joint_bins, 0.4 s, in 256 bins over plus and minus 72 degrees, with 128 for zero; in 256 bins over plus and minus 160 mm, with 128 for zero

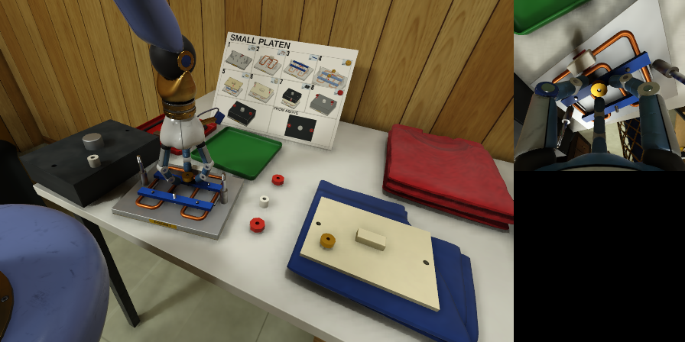R joints -21 41 -18 115 27 28 126, 475 46 49, 1 0 -100, -79 -61 -1, 36, tips 0 -27 146, 23 12 146, -23 13 147. Torso joints 579. Camera 109 -271 416, 74 30 -60, 42 -90 7

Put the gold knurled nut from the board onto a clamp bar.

126 123 126 129 125 132 127 68 128 128 128 128 128 129 128 128 128 128
